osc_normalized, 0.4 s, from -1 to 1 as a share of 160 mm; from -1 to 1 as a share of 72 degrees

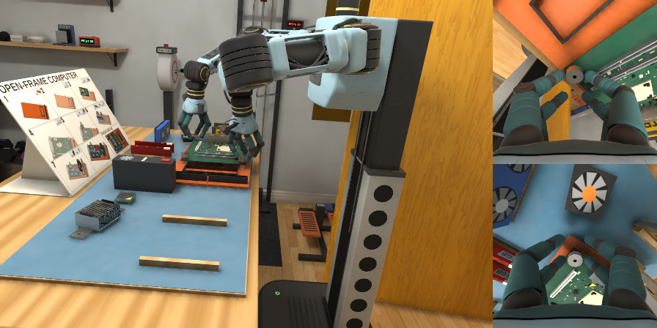R 502 -156 57, 5 -7 -100, -80 -60 0, 27, tips 19 -22 131, 19 21 131, -19 22 131, -19 -22 131. L 305 40 59, -13 -17 -98, 79 -61 0, 27, tips 18 21 131, 19 -22 131, -19 -19 130, -19 19 130. Base. Camera 289 1030 396, 1 -94 -35, -100 -4 6

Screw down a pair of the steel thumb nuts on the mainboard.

[0.031, 0.067, 0.001, 0.000, 0.002, 0.588, 0.52, 0.000, 0.000, 0.000, 0.000, 0.000, 0.000, 0.000, 0.000, 0.000, 0.000, 0.000, 0.000, 0.069, -0.016, 0.002, 0.002, -0.006, 0.582, 0.51, 0.000, 0.007, 0.000, 0.000, 0.000, 0.000, 0.000, -0.008, 0.005, 0.000, 0.008, 0.005, 0.000, 0.000, 0.000]
